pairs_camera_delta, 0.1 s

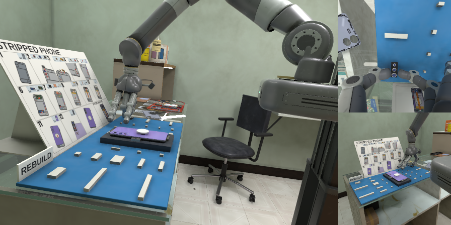R -173 14 895, -10 97 21, -12 20 -97, 15, tips 0 -20 158, 30 125 157, 0 18 160, -30 123 159. Base. Camera 240, 10 -97 -21

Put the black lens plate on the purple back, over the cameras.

position x=+0 y=+4 z=+1 rotation rx=+0.0 ry=-0.1 rz=+0.1 thumb thumb_x=+0 thumb_y=+0 thumb_z=+0 index index_x=+0 index_y=+1 index_z=+0 middle middle_x=+0 middle_y=+0 middle_z=+0 ring ring_x=+0 ring_y=+2 ring_z=-2 | base forward=+0 left=+0 turn_left=+0.0
